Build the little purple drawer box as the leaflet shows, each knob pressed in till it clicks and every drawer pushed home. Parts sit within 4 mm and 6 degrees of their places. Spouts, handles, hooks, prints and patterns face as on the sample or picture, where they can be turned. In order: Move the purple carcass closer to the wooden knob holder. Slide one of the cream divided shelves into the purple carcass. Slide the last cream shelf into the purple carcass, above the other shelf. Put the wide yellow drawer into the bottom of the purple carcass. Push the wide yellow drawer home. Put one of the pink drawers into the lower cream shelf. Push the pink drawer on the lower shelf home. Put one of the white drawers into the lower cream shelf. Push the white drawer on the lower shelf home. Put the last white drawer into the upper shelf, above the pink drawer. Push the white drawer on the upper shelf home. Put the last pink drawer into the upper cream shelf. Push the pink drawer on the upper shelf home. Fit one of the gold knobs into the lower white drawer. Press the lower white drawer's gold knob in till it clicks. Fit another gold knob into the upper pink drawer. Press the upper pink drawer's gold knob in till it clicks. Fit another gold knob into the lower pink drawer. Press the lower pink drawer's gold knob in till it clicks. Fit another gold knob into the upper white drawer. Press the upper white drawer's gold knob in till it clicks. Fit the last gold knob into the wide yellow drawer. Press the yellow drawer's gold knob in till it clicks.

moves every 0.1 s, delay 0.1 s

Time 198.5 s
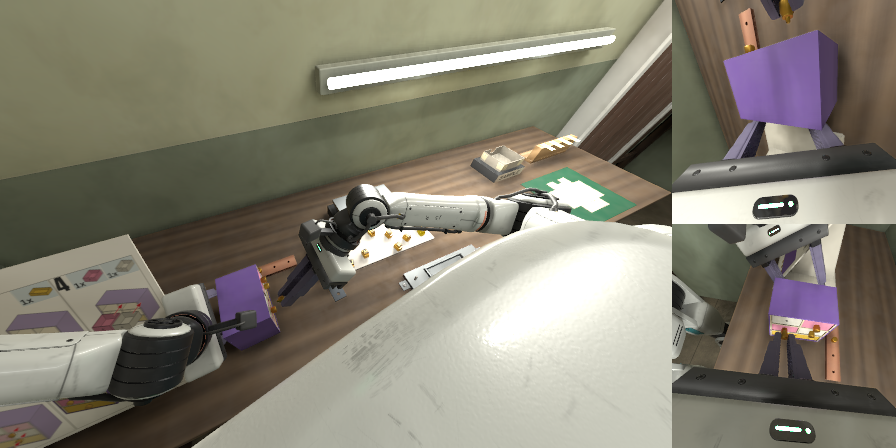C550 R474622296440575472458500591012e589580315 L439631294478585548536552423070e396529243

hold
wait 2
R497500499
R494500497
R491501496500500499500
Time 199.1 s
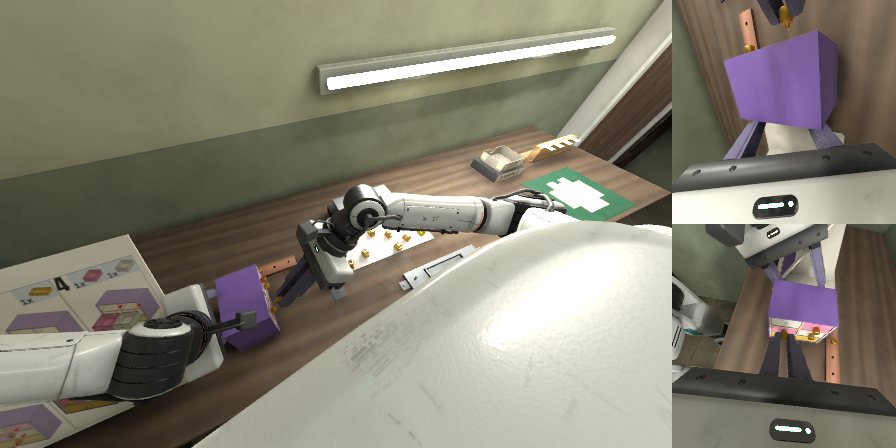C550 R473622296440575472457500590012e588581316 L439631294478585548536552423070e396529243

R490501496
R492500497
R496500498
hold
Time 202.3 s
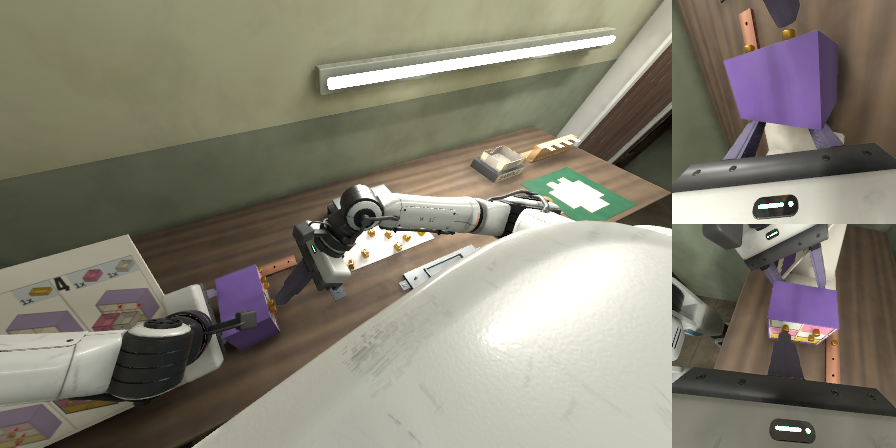C550 R472622296441575472457500591000e586582316 L439631294478585548536552423070e396529243

R491500496
R489499495
R488499493
R487498493
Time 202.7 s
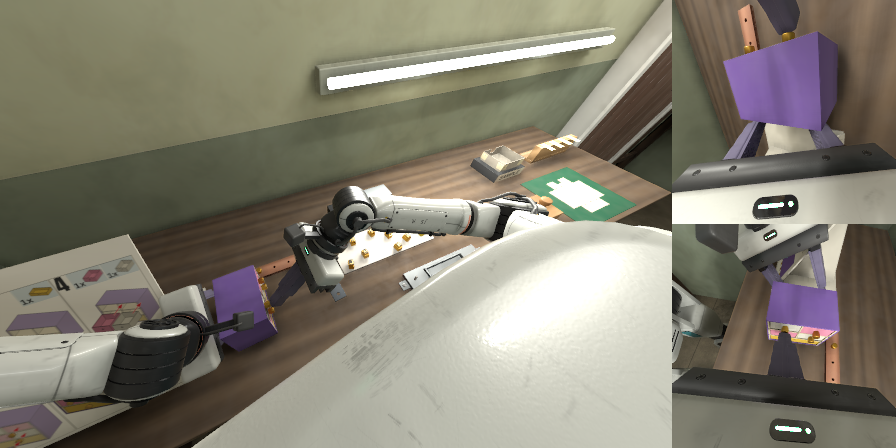C550 R469623295442577473458500591000e583584316 L437631293478585547536553423070e395528242

R488498493
hold
hold
hold
R493497495
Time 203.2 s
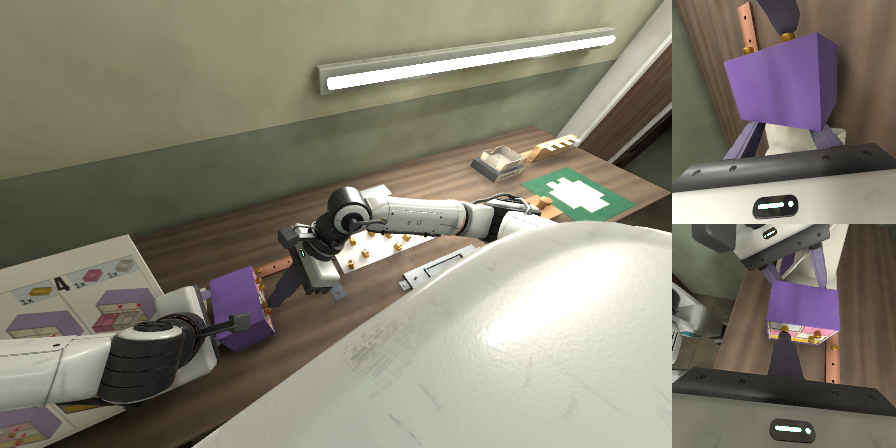C550 R469623295443577473458500591000e581584317 L437631293478585548535553423070e395528241

R497497497
R503498499
R507498502
R508499503
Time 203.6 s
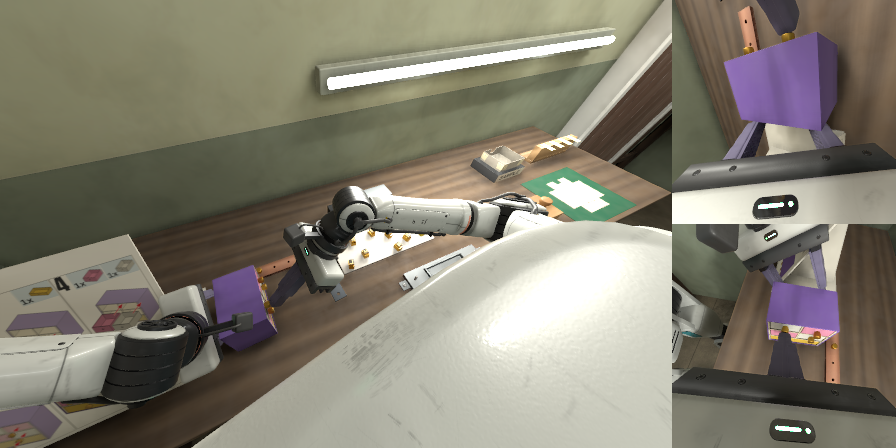C550 R471622295441576472458500591000e585583316 L439631294479585548535552423070e396529243

R507500503
hold
hold
hold
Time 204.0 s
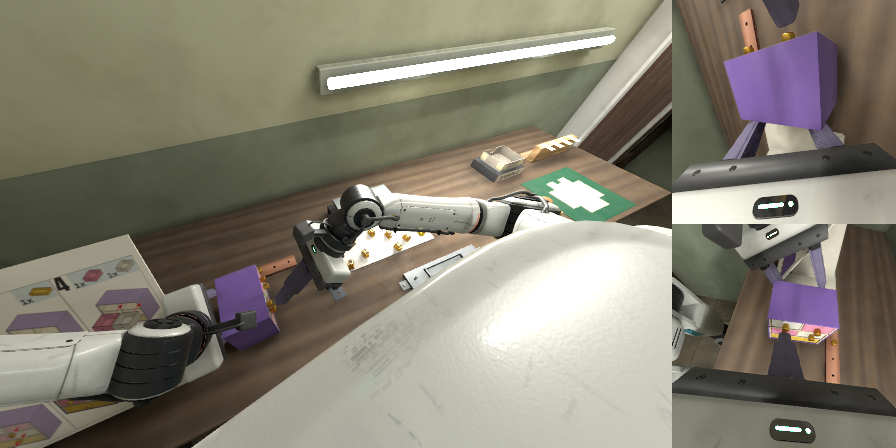C550 R473622296441575472457500590000e587582316 L439631294478585548536552423070e396529243

R505496503500499501500
R509492506502497502500
R505488509509489505500
R498486512515481510500
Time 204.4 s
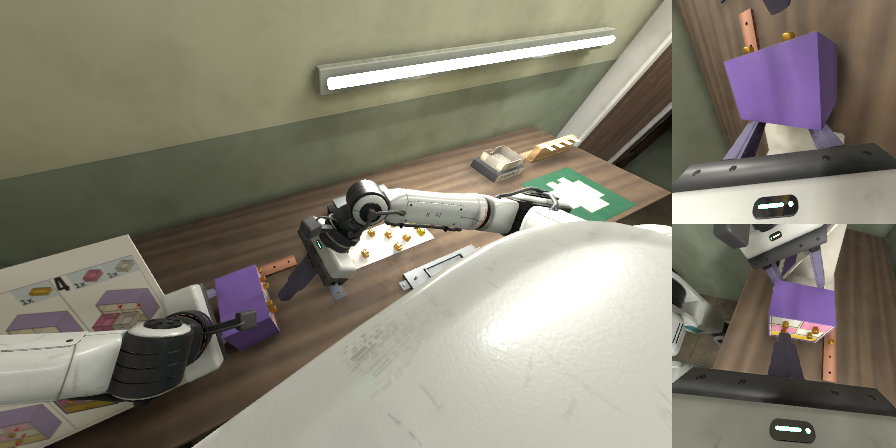C550 R475619298440575472450493587000e590579316 L439631294478585548536552423070e396529243

R492487513518477512500 L500502500
R489488512520476513500 L500503500
R488491510521476513500 L500504500
R487493511521476513500 L500505500
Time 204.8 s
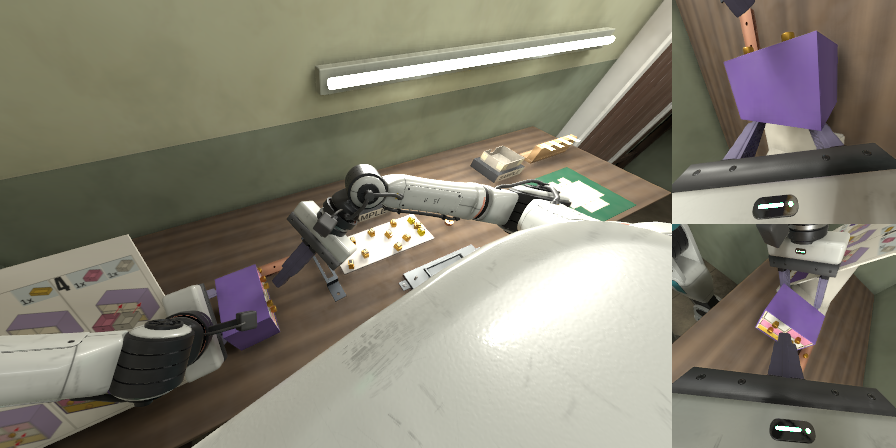C550 R471614304436571471429459557000e588577318 L439631294478585548536552423070e396530243

R487495512520476513500 L499504500
R487496512521477513500 L500503500
R486498512522478513500 L500502500
R486499513522477514532
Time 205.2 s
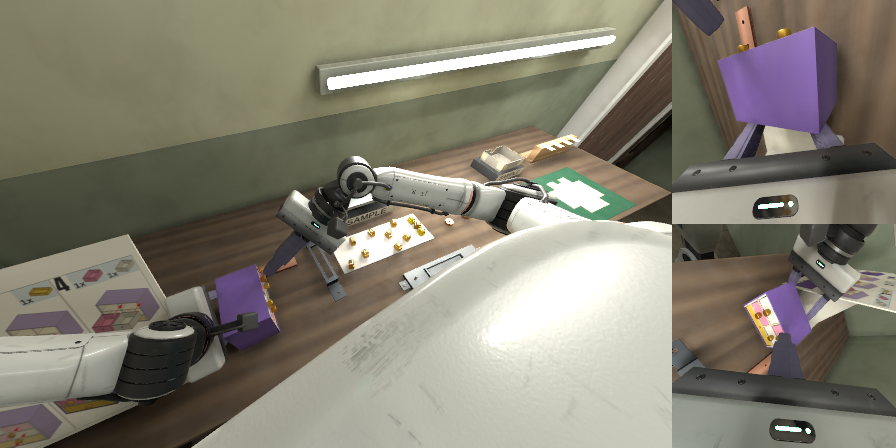C550 R465612309433568470427433512000e583578320 L439633294478585548536552423070e396531244

R486499513522477514500
R486499513522478513500
R486499512522479513500
R487500512522479514500
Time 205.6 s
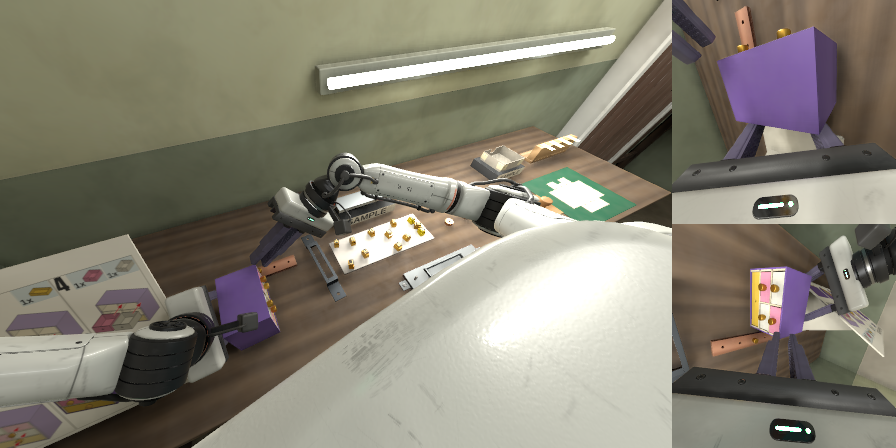C550 R458611315430564469446424465032e578580321 L439633294478585548536552423070e396531243

R487500513523479514500
R487501512524479514500
R489504510524480514500
R491506508524480515500
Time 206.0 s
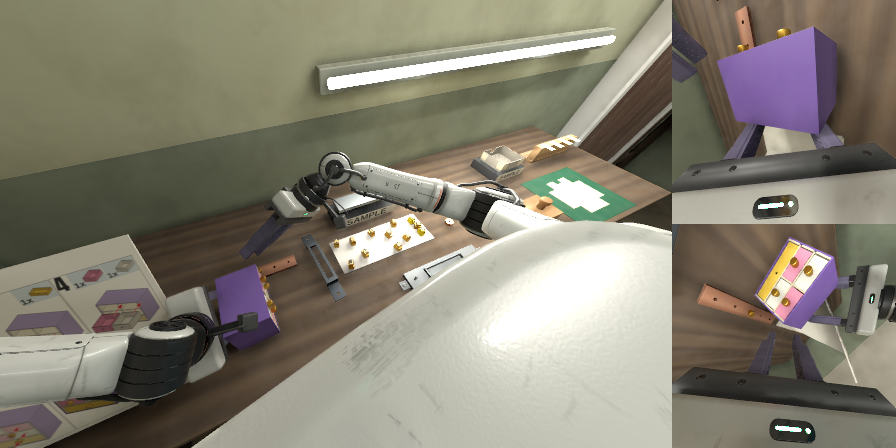C550 R453612320427560468479436426032e574582321 L439633294478585548536552423070e396531243

R494509506524480515500
R496512504524481514500
R497515502524481514500
R499518500524481514500
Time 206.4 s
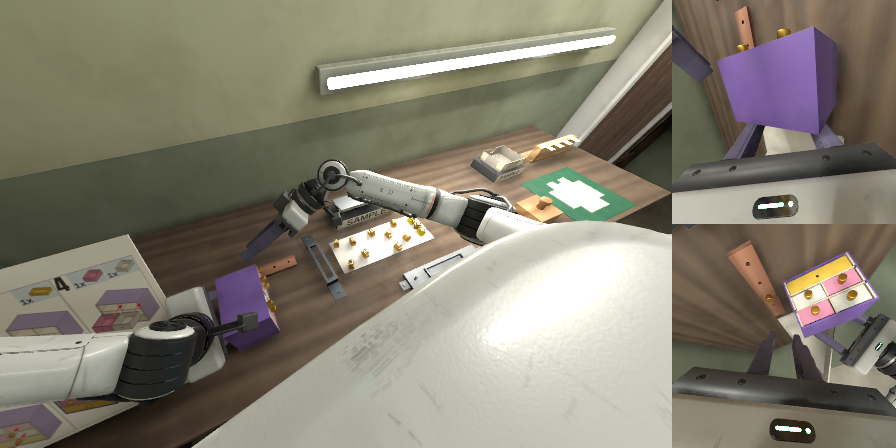C550 R451618322424556466516466407032e572586319 L439633294478585548536552423070e396531243

R499521500524482514500
R500524499521484513500
R500521499513491508500
R500515500505497503500
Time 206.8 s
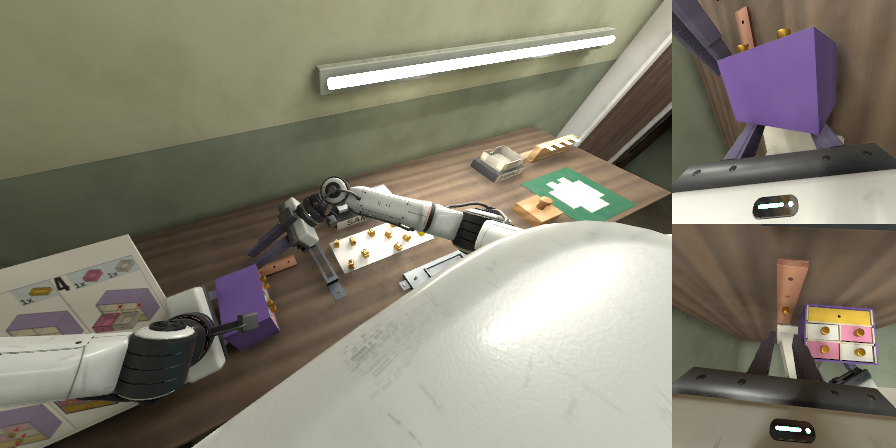C550 R451627322422552465540499408032e572591315 L439633294478585548536552423070e396531243

R500508500
hold
hold
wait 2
R500504501
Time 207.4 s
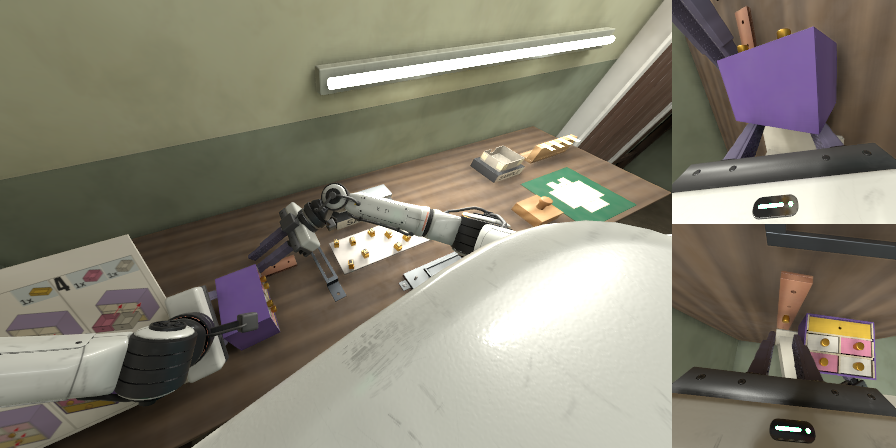C550 R451629322422552465541500409032e572591314 L439633294478585548536552423070e396531243

R501510501500500499500
R501515501
R501517501
R500513500
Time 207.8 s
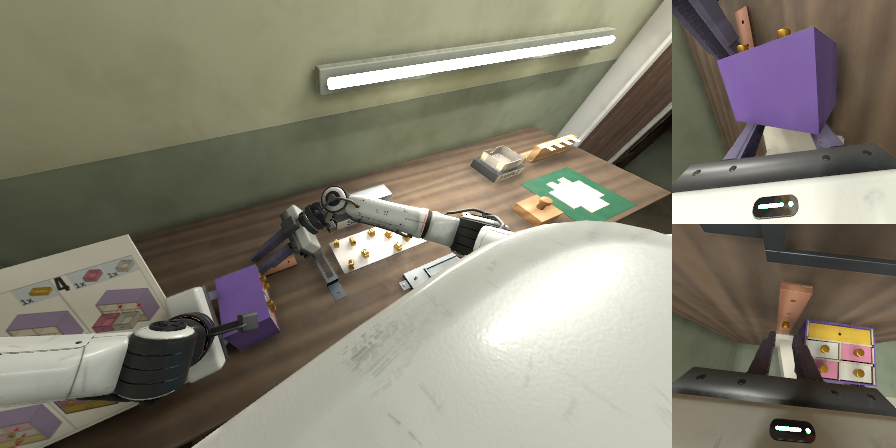C550 R451634322423553465541500409032e571593313 L439633294478585548536552423070e396531243

R500507500
R500503500
hold
hold
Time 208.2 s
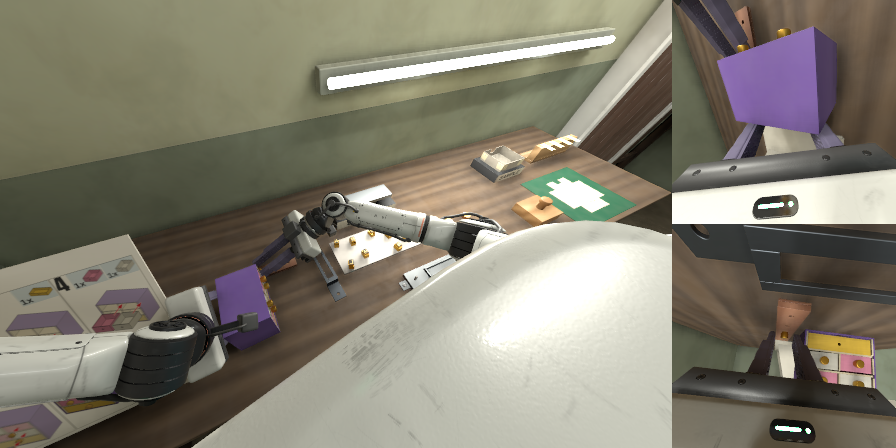C550 R451637322422553465541500409032e570594312 L439633294478585548536552423070e396531243

R500500500500500500468
hold
hold
hold
hold
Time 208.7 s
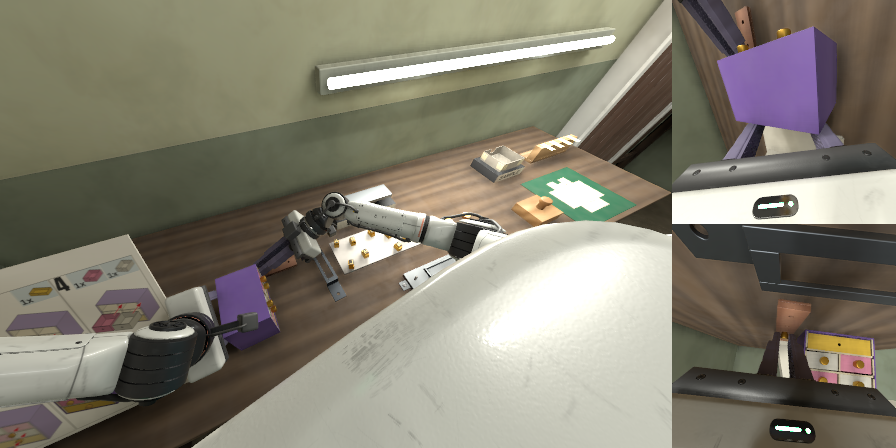C550 R451637322422553465541500409012e570594312 L439633294478585548536552423070e396531243

hold
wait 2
R500496500
R500492501499501499500
R503485501495505496500
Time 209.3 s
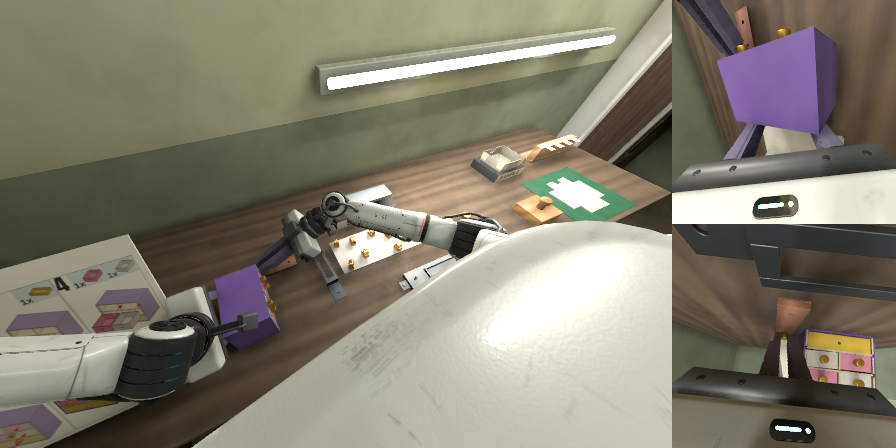C550 R451635322423553466540499408012e571593313 L439633294478585548536552423070e396531243

R507481501490510493500
R511487503484515490500
R514496503479518487500
R515500503477520485500
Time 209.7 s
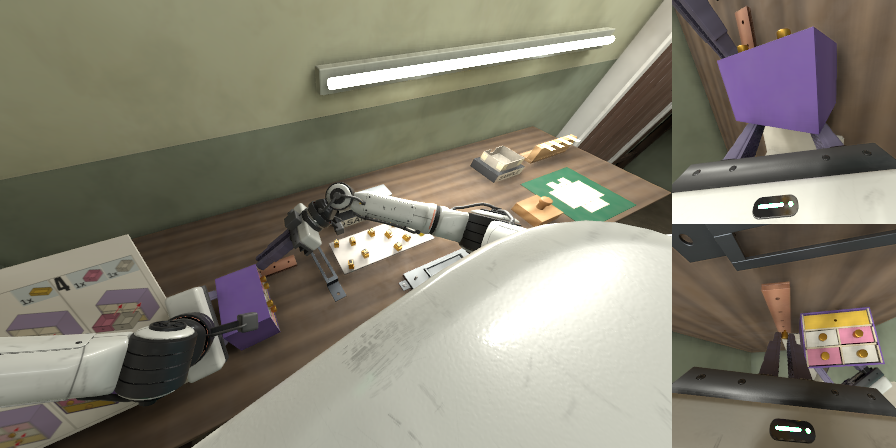C550 R455630323424557469517472405012e576588315 L439633294478585548536552423070e396531243

R515501503477520485500
R515501503478520485500
R515502502478521485500
R515502502477521485500
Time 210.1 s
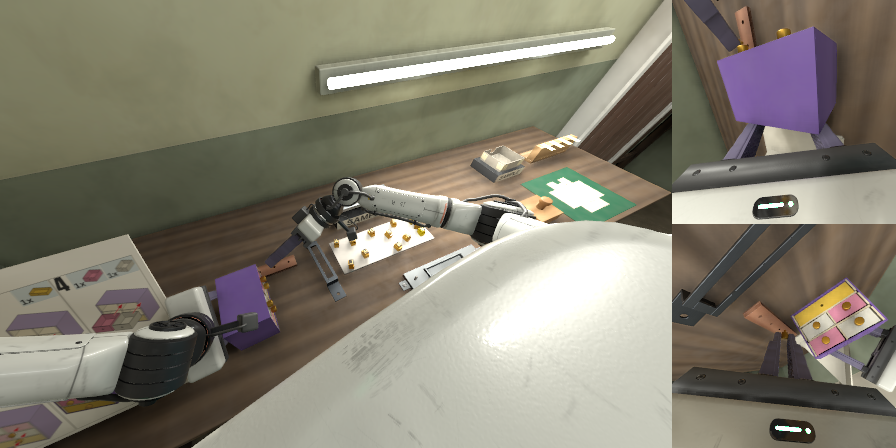C550 R462630324429564472479442421012e581584317 L439633294478585548536552423070e396531243

R515502501477521485500
R515501500478521485500
R514501498479521485500
R513501495479523485500
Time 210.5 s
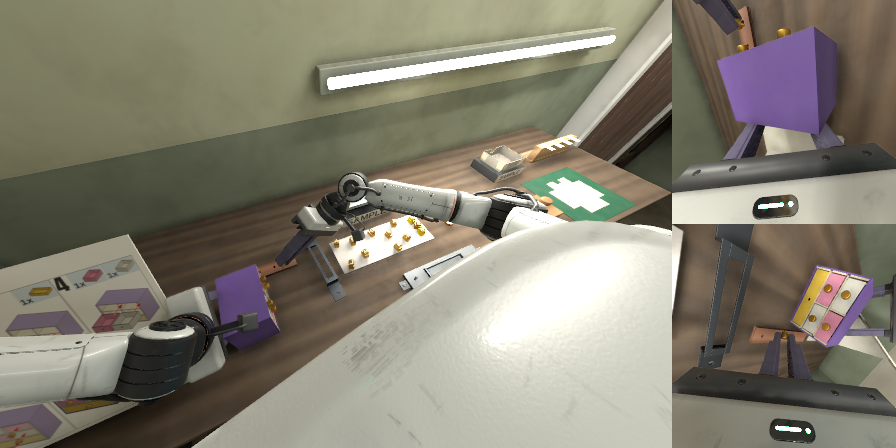C550 R469631324435570471444430457012e583581318 L439633294478585548536552423070e396531243

R512502491480524485500
R509502490481525486500
R505501489482526487500
R504501487483526487500
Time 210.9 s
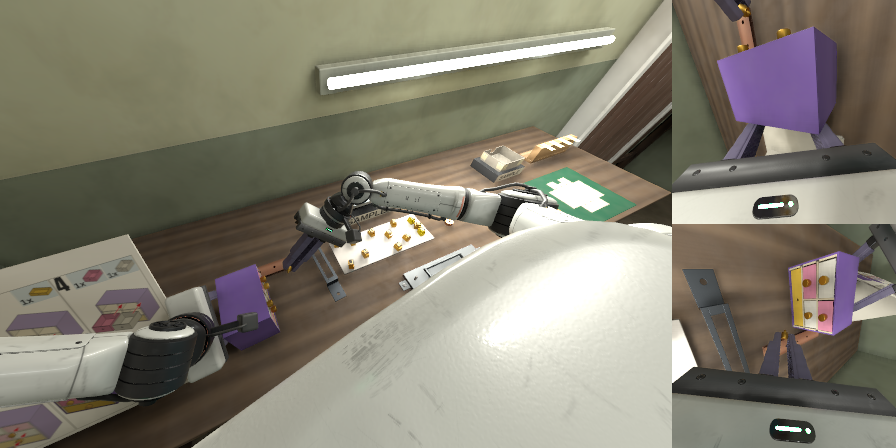C550 R473632320440575474421438504012e586579318 L439633294478585548536552423070e396531243

R503502487484527487500
R502502486483527487500
R501501486483527488500
R501501486484527488500
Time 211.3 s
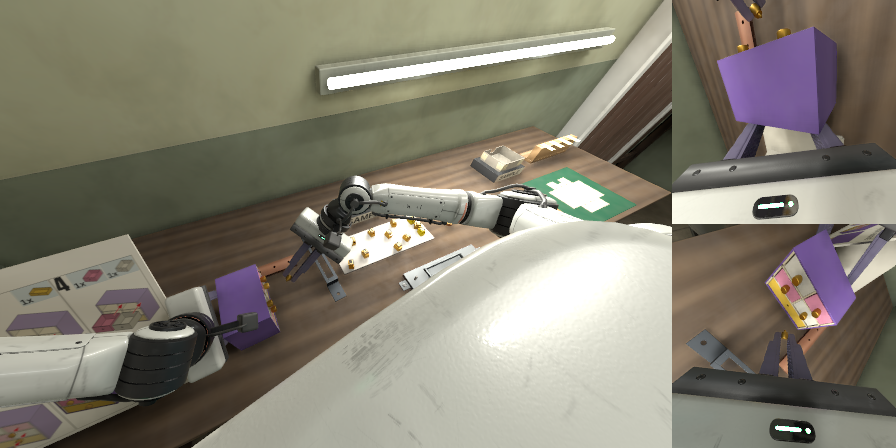C550 R474632314445581478423461550012e585580317 L439633294478585548536552423070e396531243

R502502485483527487500
R502503485483528487500
R500504486484526488500
R496510487488520491500
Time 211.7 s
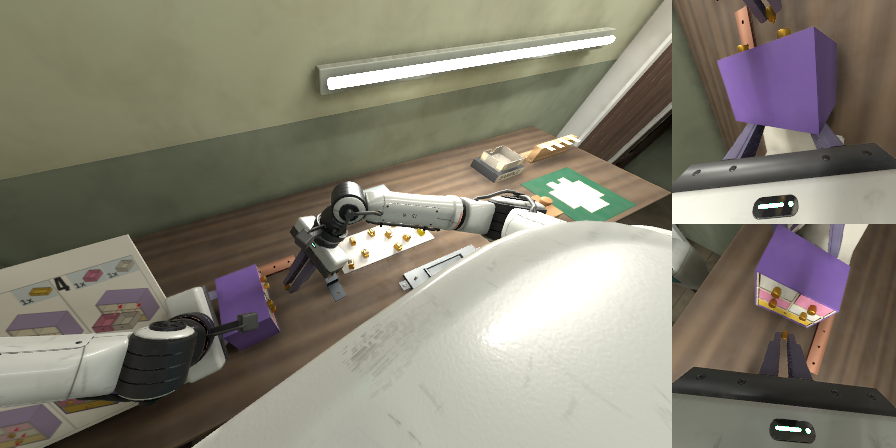C550 R474634307452585479446490584012e581584317 L439633294478585548536552423070e396531243

R493515489492513493500
R492511492496507496500
R493504495
hold
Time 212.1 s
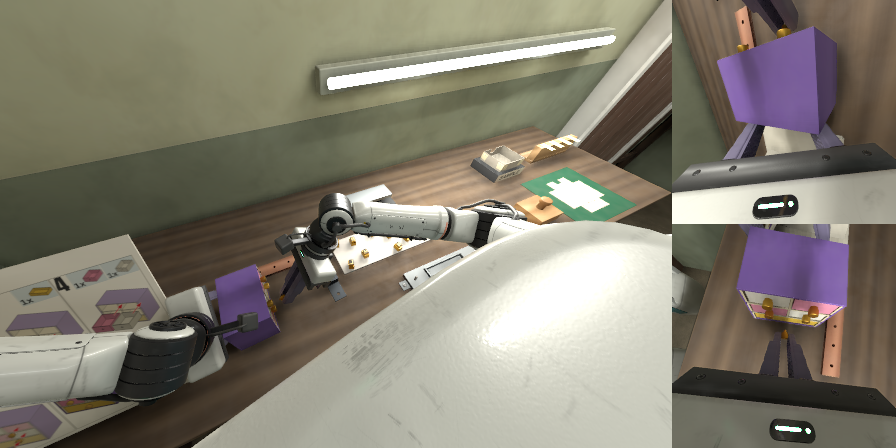C550 R471638304455587479457500590012e576588316 L439633294478585548536552423070e396531243

R499500500
hold
R500500500
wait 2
R497500498500500501500
R494500497
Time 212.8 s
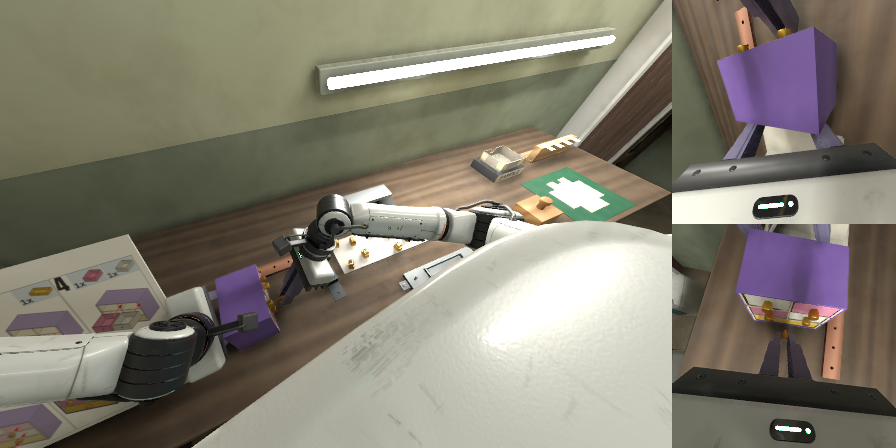C550 R471638304455586479457500590012e576588316 L439633294478585548536552423070e396531243

R491500495499500501500
R490500495
R493500497
R496500498
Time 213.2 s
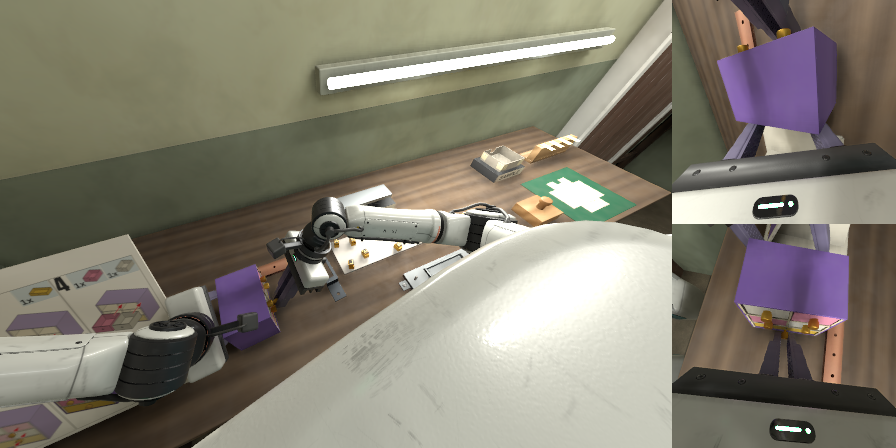C550 R467638302453586478457500590012e573589315 L439633294478585548536552423070e396531243

R498500499
hold
hold
R500500500500500500510
R500500500500500500509
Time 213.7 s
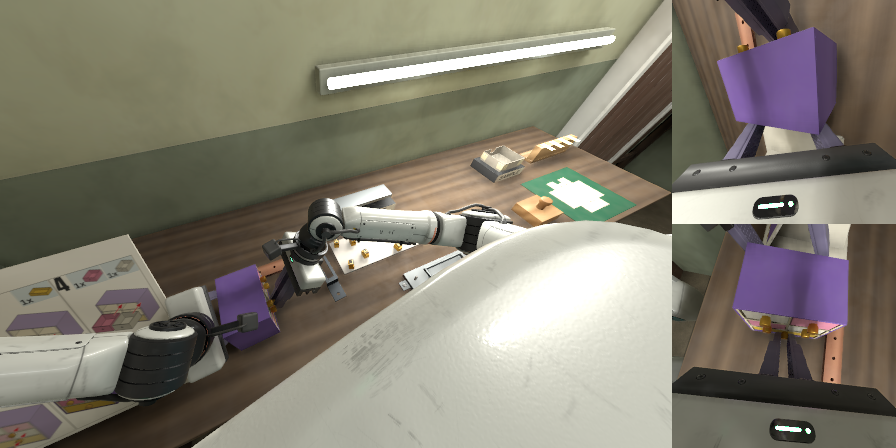C550 R466638301454586478457500590012e572590315 L439633294478585548536552423070e396531243

hold
hold
hold
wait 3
R504500501
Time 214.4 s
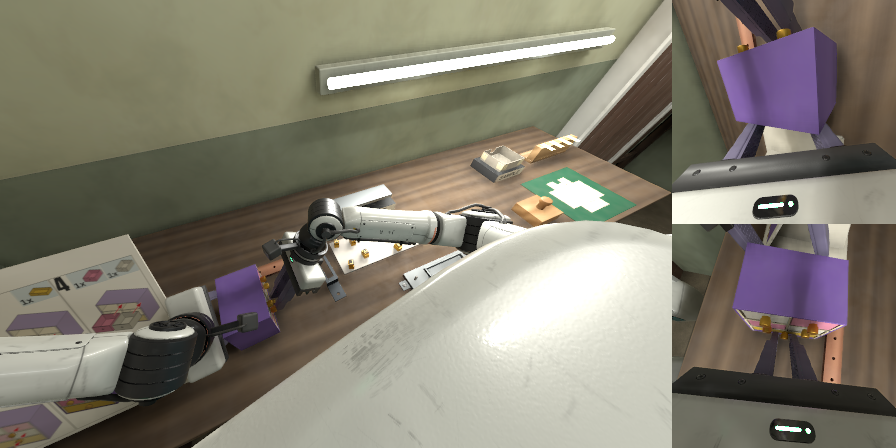C550 R466638301453586478457500590021e572590315 L439633294478585548536552423070e396531243

R507500503
R508499504
R507499504
R504500502
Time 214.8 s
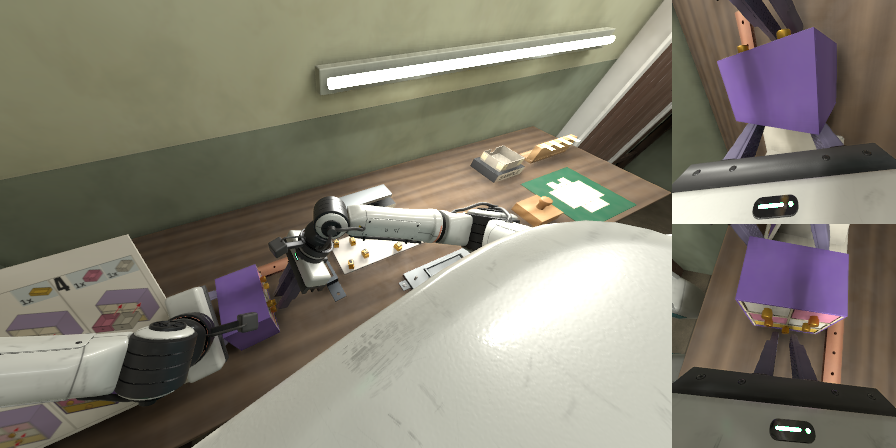C550 R470638303453586478457500590021e576588315 L439633294478585548536552423070e396531243

R501500500
R500500500
R500500500500500500479
hold
R500500500
hold
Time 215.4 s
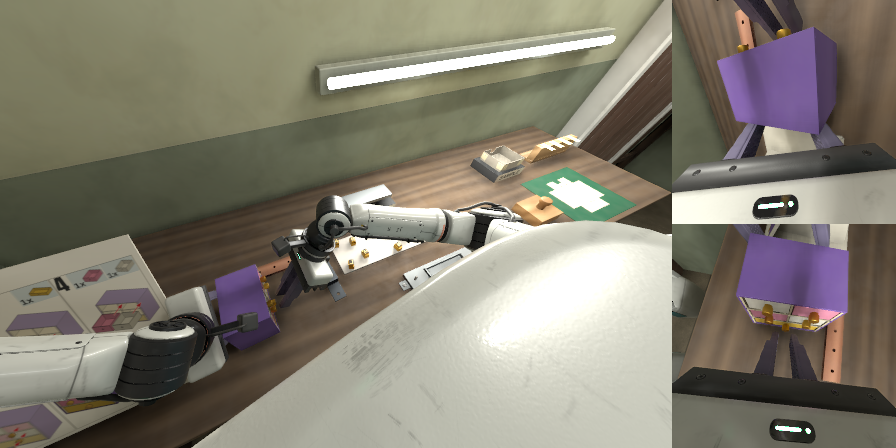C550 R470638303453586478457500590020e576588315 L439633294478585548536552423070e396531243

hold
hold
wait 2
R498500499
R496500498
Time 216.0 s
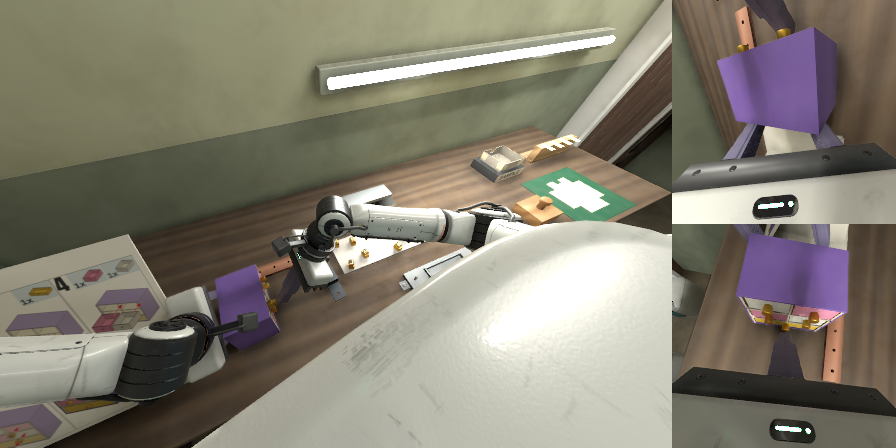C550 R470638303453586478457500590000e576588315 L439633294478585548536552423070e396531243

R493500497
R491500496
R489500495 L501501500
R487499493
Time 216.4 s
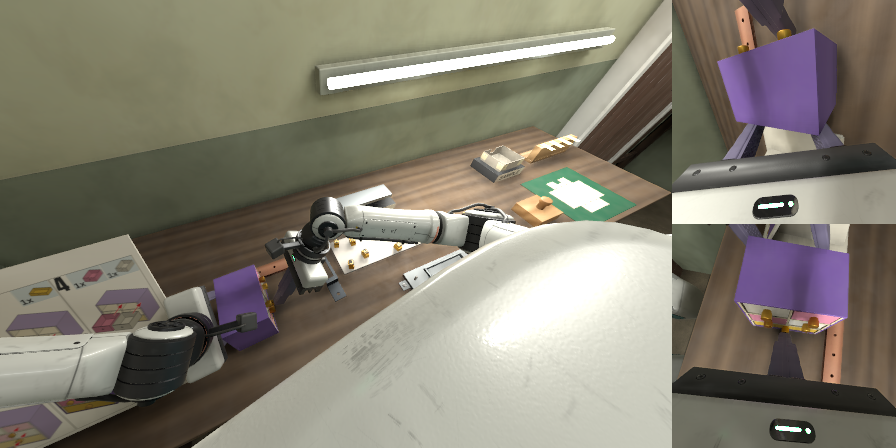C550 R467638302455586479457500590000e572590315 L438633293477585547536553423070e396531243

R487498493
R487498493 L506503502
hold
hold
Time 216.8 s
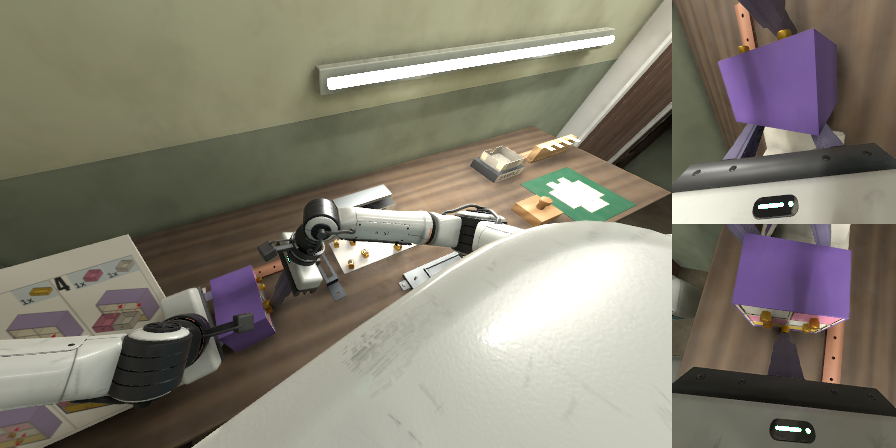C550 R466639302456587479458500591000e570590316 L437633293477585547537553423070e395530242

hold
R493496494
R496496496
R502498499
R507498502
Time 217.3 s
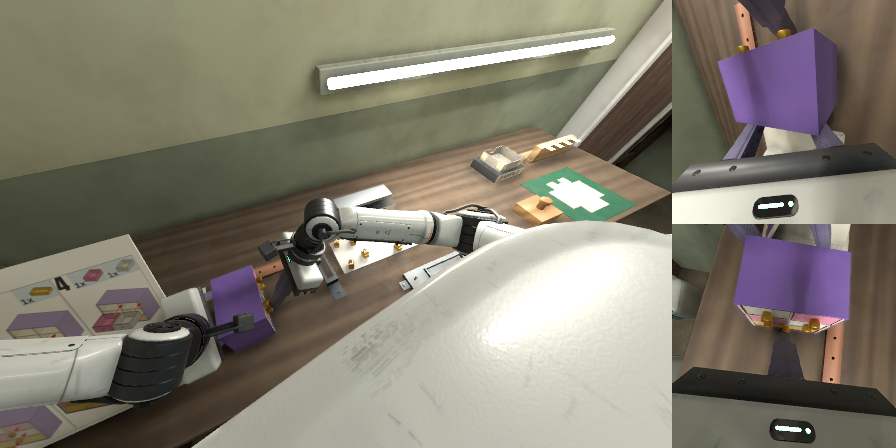C550 R467638302455587479457500590000e572590316 L438633293477585548536553423070e396531243

R508499503
R507500503
hold
hold
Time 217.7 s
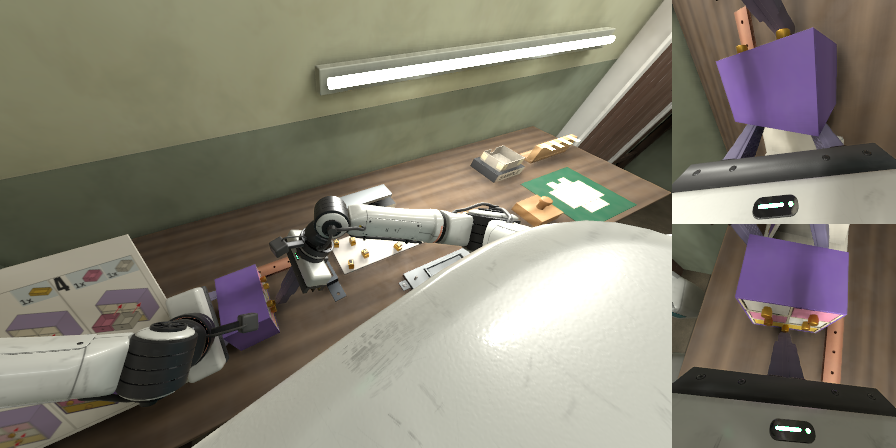C550 R470638303454586478457500590000e576589315 L439633294478585548536552423070e396531244

hold
R505497502 L499496499
R512492505 L497490499
R524487509 L496480498
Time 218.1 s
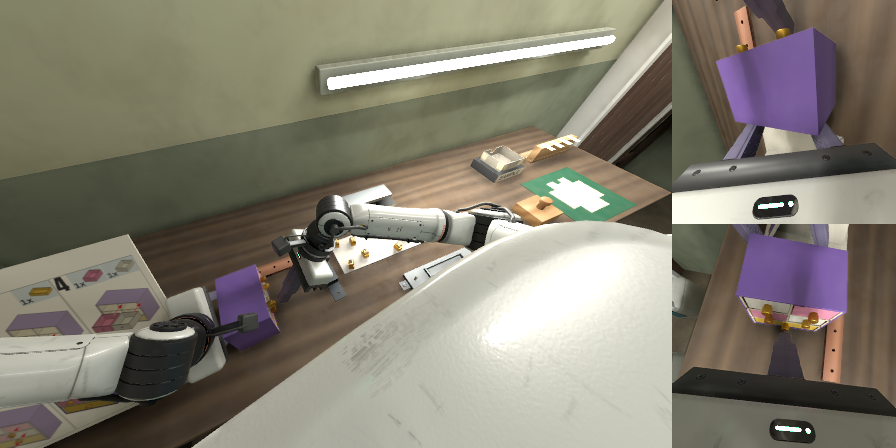C550 R471637304453586478457500590000e578587315 L439632293478585548536552423070e396529242

R535484513500500500540 L495470498e496473488
R541482514500500500540 L496460498e498465485
R541483513500500500540 L498454498e500462482
R533487511500500500540 L500452498e501464480
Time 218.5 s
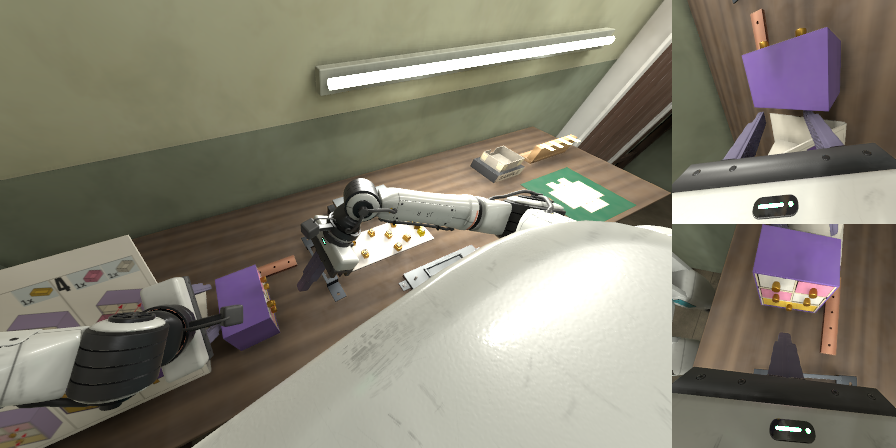C550 R487630309453586478457500590000e595576314 L437617293478585548536552423070e394515236

R522492507499500499540 L501452497499500501515
R510496503499500499540 L505454493
R503499501500500500540 L510455490500500500500
R500500500500500500524 L512456489e507472480
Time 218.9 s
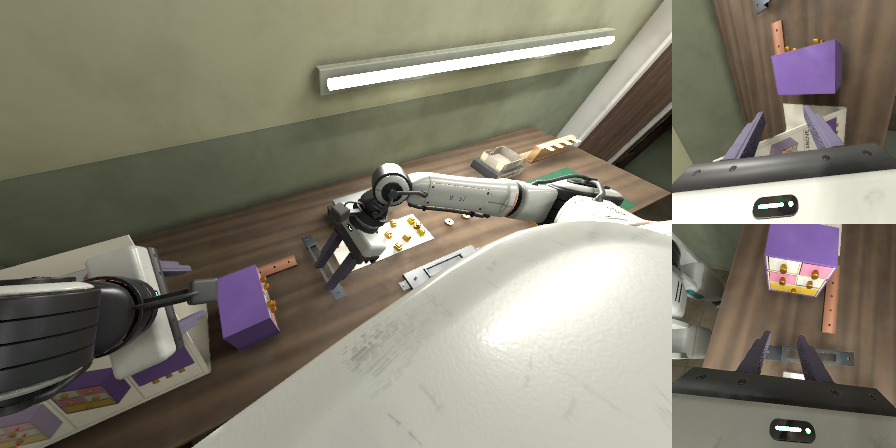C550 R495626312453586478457500591071e601571313 L439596290478585547536552422085e395502226

L511459489e508474481
L509468492e506482485
L506479495
L502490498
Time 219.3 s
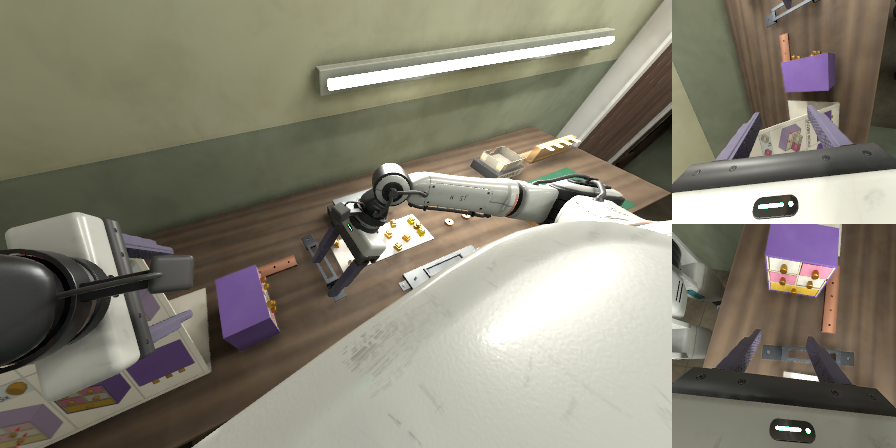C550 R495627312453586478457500591084e600571313 L443580286478585548536552423085e398493219

hold
L500500500
hold
hold
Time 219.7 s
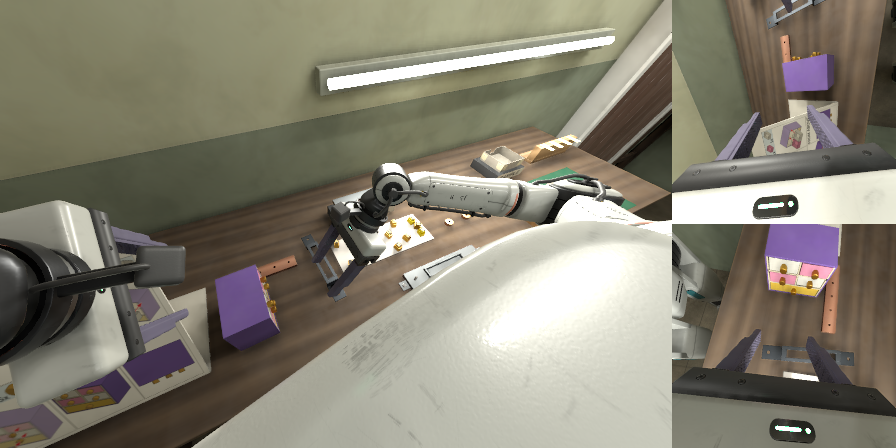C550 R495626312453586478458500591084e600571313 L444578285478585547536552423085e398493219

hold
hold
hold
hold
